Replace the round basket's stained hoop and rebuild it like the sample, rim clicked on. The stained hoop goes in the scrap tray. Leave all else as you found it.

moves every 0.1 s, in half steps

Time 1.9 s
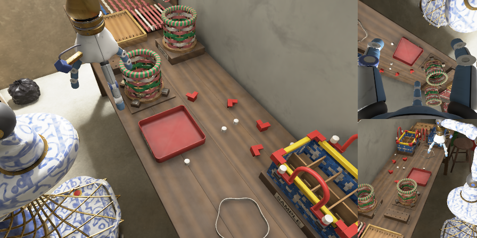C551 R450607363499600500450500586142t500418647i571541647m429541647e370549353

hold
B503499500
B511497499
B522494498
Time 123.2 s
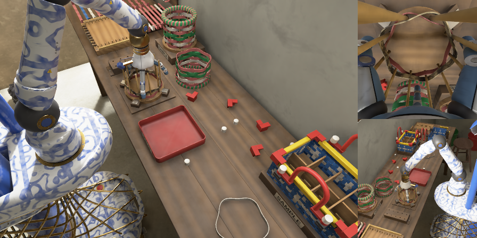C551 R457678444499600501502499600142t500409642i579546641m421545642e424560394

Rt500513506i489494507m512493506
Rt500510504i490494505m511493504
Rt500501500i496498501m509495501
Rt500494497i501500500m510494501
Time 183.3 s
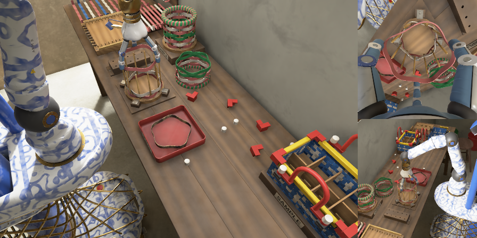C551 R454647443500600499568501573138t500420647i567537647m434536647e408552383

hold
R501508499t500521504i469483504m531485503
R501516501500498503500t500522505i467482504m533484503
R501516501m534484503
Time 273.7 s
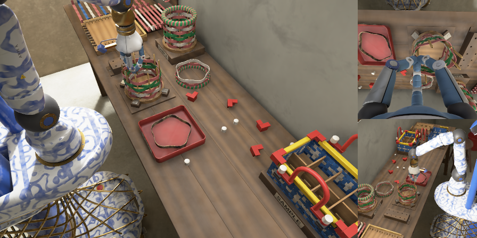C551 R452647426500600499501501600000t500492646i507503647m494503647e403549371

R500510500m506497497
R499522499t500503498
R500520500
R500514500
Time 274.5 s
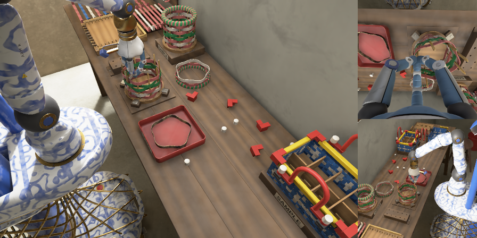C551 R452652426500600499501501600000t500491646i506502647m494502647e404550373

R501516499m503498497
R500518500
Rt500506498i491496496m508497496
Ri489496495m511496495
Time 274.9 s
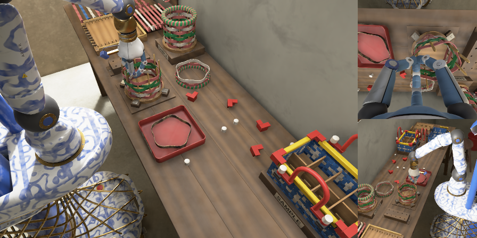C551 R452653426500600499501501600000t500493646i506501646m493501646e405550374

Rt500507497i488495494m512496494
Rt500508496i487494493m513495493
Rt500509496i486493493m514494493
R501506499t500510495i484493491m516493492
R501498499t500511495i483492491m517493491
R500492500t500511494i482492489m518492489
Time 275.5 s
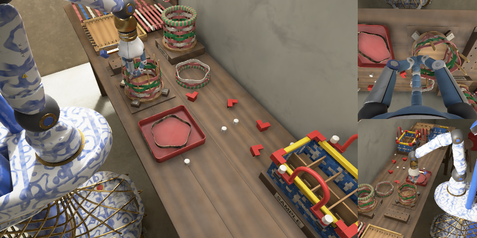C551 R453652426500600499501501600000t500495645i505501647m495500646e405550374

R499486499
R499480499t500505498i487494493m512495494
R503474500t500502499i491496495m508496496
R514476509500506500500t500481507i511507504m489507504
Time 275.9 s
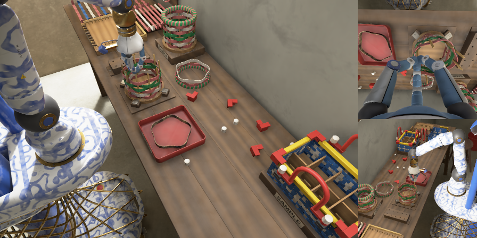C551 R453647426500600499501501600000t500494646i506503648m494503648e403549372

R529482520500512500500t500443506i549529503m451529503
R550490538500520500500t500416494i569541495m431541495
R569496553500528500500t500430487i566539487m434539487
R579500558500532500500t500462486i542525484m458525484
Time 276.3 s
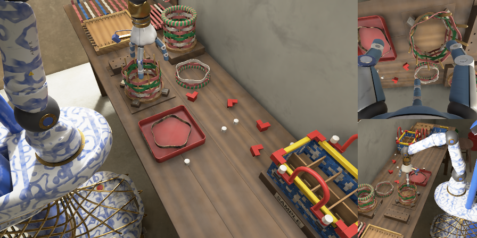C551 R465645435499600499519502598142t500413643i571541646m429541646e411552380

R580500559501532499500t500485492
R582500561501532499500t500494497
R583500560501532499500t500497499
R582500558500532497500t500498499
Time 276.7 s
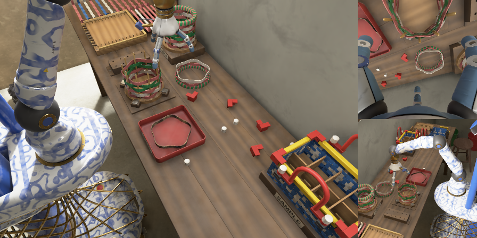C551 R483645448498600498542502591142t500404638i583548638m417548638e424560394

R580500559500532497500
R580502562503534497500t500500499
R580508559503532497500t500501500
R568532549501526499500
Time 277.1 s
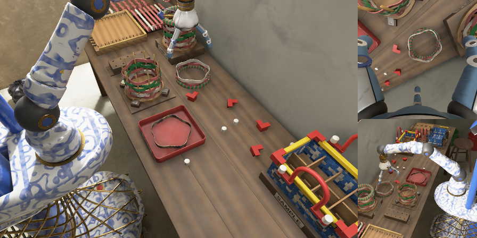C551 R501647461499600499563502578142t500404638i583548638m417548638e438576407

R550562538501520499500
R530582521501512499500
R510588508
R501572501
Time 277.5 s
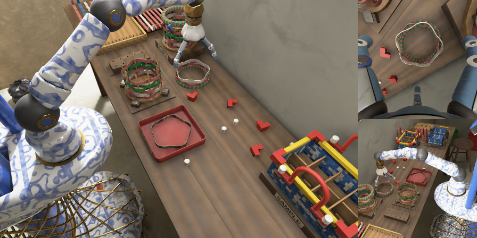C551 R506665465498600498569502573142t500404638i583548638m417548638e445588413

R500548500
R500524500
Re491498505
hold
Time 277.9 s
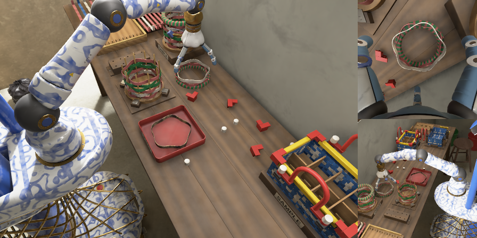C551 R506669465499600499569501573142t500404638i583548638m417548638e445589414

hold
R500516497
R500534497
R500544497
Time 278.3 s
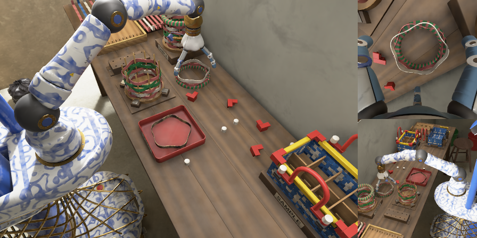C551 R506674465499600499568502573142t500404638i583548638m417548638e445590415

R500546500
R500536500
R500524500
R500512500
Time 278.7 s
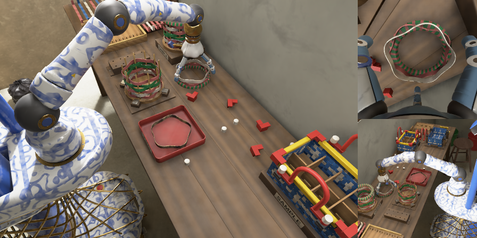C551 R506681465499600499568502573142t500404638i583548638m417548638e447593416

hold
hold
Rt500502502i498498502m502499502
Rt500508506i493496506m507496506
Rt500512508i490494508m510494508
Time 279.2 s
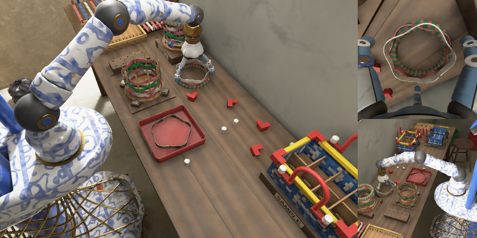C551 R506681465499600499568501573142t500408641i580546641m420546641e447593416

Rt500512507i489494507m511493507
Rt500511504i488493505m512493505
Rt500508501i488493502m512493502
Rt500506501i491495501m509495501
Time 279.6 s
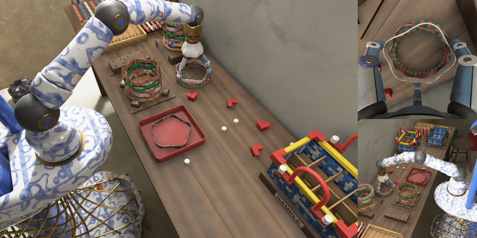C551 R506681465499600499568501573141t500421646i568539646m432539646e447593416

Rt500498499i499500501m501499501
Rt500501501i489494504m511494504
Rt500510503i477487506m523487506
Rt500517505i470483505m531483505
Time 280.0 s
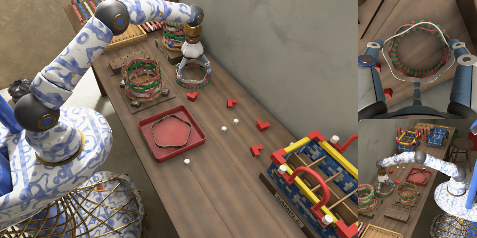C551 R506681465499600499568501573139t500419646i567536648m433536647e447593416

Rt500518504i471486504m530485504
Rm529486504
Rt500518504
hold
R500498500
R500484500
R500466500
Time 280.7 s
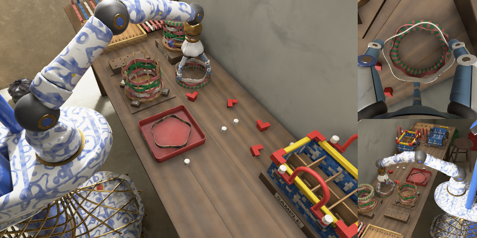C551 R506680465499600499568502573138t500420646i566536648m433536647e446592416

R499442499
R500420497
R501404499
R496400498
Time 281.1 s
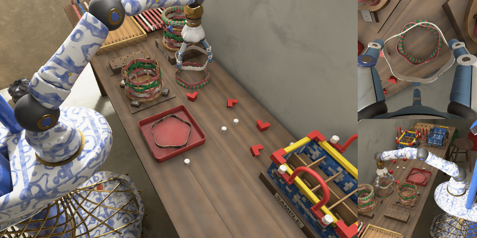C551 R506661465499600499568501573138t500420646i566536648m433536647e445587413

R478406490
R457420482
R432450472
R414482464
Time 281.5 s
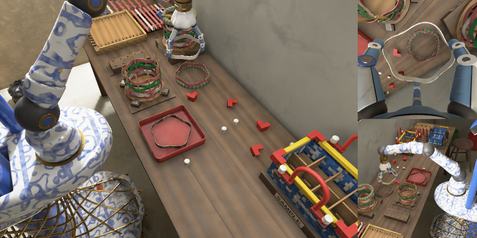C551 R494647460499600500568501573138t500420646i566536648m433536647e436575408

R406496461e424428461
R404498460
R404500460
R404500460
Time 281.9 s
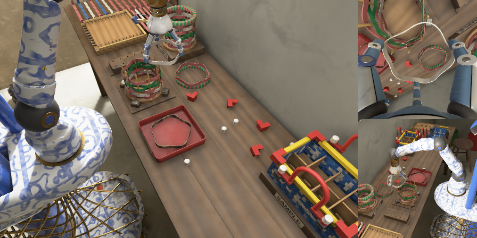C551 R473646451500600500568500573138t500420646i566536648m433536647e420560397

R406500461
R411500464
R432500472
R453500481499500501500
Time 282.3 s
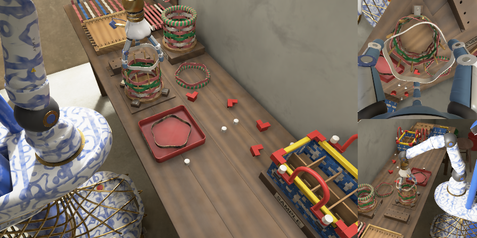C551 R456646444500600499568501573138t500420646i566536648m433536647e409553386

R476500492
R493500498
hold
hold
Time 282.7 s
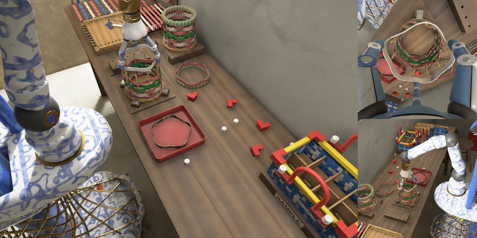C551 R454646443499600499568501573138t500420646i566536648m433536647e408552384

R500508500t500521505i470484504m530484504
R501516501t500523505i468483504m532483504
R501516501
R500514500i467483504m533482504
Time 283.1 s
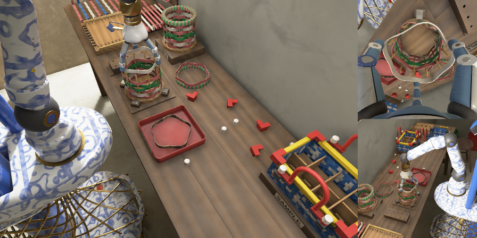C551 R454649443499600499568501573138t500420647i566536648m433537647e409553385

R500514500
R500516500
R500518500500500503500
R500518500
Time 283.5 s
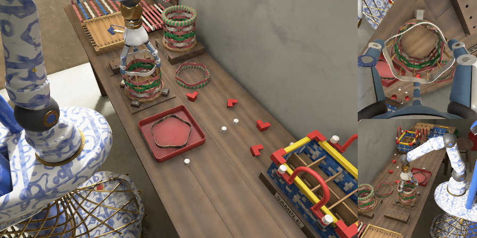C551 R454653443498600499568502573138t500420647i566536648m433536647e410553387

R500518500500500503500
R499516499
hold
R500508500
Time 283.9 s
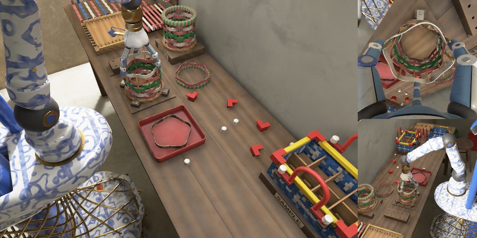C551 R454655443498600499568503573138t500421647i566537648m433536647e410554388

hold
hold
Rt500517504i476486504m525487504
R500504500500498503500t500506502i492495503m508496503
